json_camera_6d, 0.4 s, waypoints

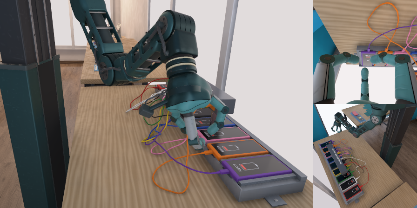R 103 76 526, 35 84 42, 24 -51 82, 30, tips 0 -24 137, 20 12 136, -20 11 136. Base. Camera 412, 4 -93 -36
{"arm": {"position": [0.103, 0.076, 0.526], "rotation": [-0.904, 0.191, 0.382, 0.240, -0.514, 0.824], "gripper": 0.030, "thumb": [0.000, -0.024, 0.137], "index": [0.020, 0.012, 0.136], "middle": [-0.020, 0.011, 0.136]}, "base": [0.000, 0.000, 0.000]}

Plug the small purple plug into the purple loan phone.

{"arm": {"position": [0.083, 0.044, 0.496], "rotation": [-0.900, 0.197, 0.390, 0.238, -0.528, 0.815], "gripper": 0.030, "thumb": [0.000, -0.024, 0.137], "index": [0.020, 0.012, 0.136], "middle": [-0.020, 0.012, 0.137]}, "base": [0.000, 0.000, 0.000]}
